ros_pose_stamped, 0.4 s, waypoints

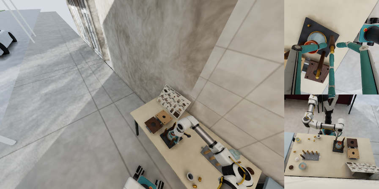R 507 -62 193, 0 0 -100, -86 51 0, 33, tips 0 -23 199, 20 12 199, -20 12 199. Base. Camera 60 34 1150, 60 35 -71, 50 -87 0
pose: {position: {x: 0.5074, y: -0.0617, z: 0.1932}, orientation: {x: -0.496, y: 0.869, z: 0.001, w: 0.002}}
gripper: {position: 0.0333}
thumb: {thumb_x: 0.0000, thumb_y: -0.0225, thumb_z: 0.1990}
index: {index_x: 0.0197, index_y: 0.0121, index_z: 0.1989}
middle: {middle_x: -0.0202, middle_y: 0.0120, middle_z: 0.1989}
base: {forward: 0.0000, left: 0.0000, turn_left: 0.000}

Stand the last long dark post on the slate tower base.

pose: {position: {x: 0.5136, y: -0.0973, z: 0.2614}, orientation: {x: -0.496, y: 0.869, z: 0.001, w: 0.001}}
gripper: {position: 0.0344}
thumb: {thumb_x: 0.0000, thumb_y: -0.0241, thumb_z: 0.1996}
index: {index_x: 0.0210, index_y: 0.0119, index_z: 0.1995}
middle: {middle_x: -0.0202, middle_y: 0.0120, middle_z: 0.1999}
base: {forward: 0.0000, left: 0.0002, turn_left: 0.000}
